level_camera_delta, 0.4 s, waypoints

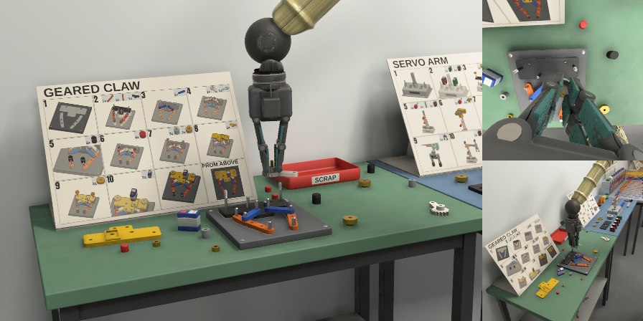R 48 313 1253, 0 100 0, 100 0 1, 11. Base. Camera 1188, -1 24 97, 100 4 0

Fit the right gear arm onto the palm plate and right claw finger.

R485523502501498501489 B500500500
